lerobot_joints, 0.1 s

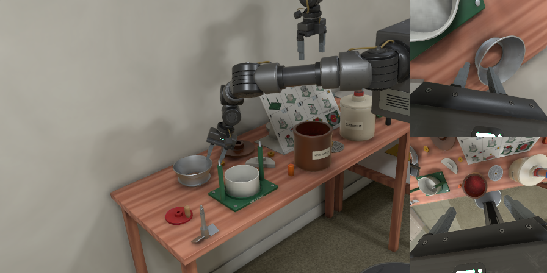R joints 141 -12 -118 88 -50 51 -165, 452 67 1258, 0 0 -100, 0 -100 0, 110. L joints 87 37 -119 73 -56 -17 83, 637 442 893, 28 28 -92, 65 65 40, 40. Torso joints 823. Base. Camera -551 1345 1707, 73 -53 -43, -63 -77 -11
{"right_j1.pos": 141.0, "right_j2.pos": -11.6, "right_j3.pos": -117.8, "right_j4.pos": 87.7, "right_j5.pos": -50.4, "right_j6.pos": 51.2, "right_j7.pos": -164.7, "right_grip.pos": 100, "left_j1.pos": 86.9, "left_j2.pos": 37.2, "left_j3.pos": -119.5, "left_j4.pos": 72.9, "left_j5.pos": -56.3, "left_j6.pos": -16.9, "left_j7.pos": 82.9, "left_grip.pos": 36, "t1.pos": 823.2, "forward.pos": 0.0, "left.pos": 0.0, "turn_left.pos": 0.0}

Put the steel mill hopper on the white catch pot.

{"right_j1.pos": 141.0, "right_j2.pos": -11.6, "right_j3.pos": -117.9, "right_j4.pos": 87.6, "right_j5.pos": -50.4, "right_j6.pos": 51.2, "right_j7.pos": -164.8, "right_grip.pos": 100, "left_j1.pos": 84.8, "left_j2.pos": 36.2, "left_j3.pos": -119.8, "left_j4.pos": 69.6, "left_j5.pos": -53.9, "left_j6.pos": -17.0, "left_j7.pos": 81.3, "left_grip.pos": 36, "t1.pos": 823.1, "forward.pos": 0.0, "left.pos": 0.0, "turn_left.pos": 0.0}
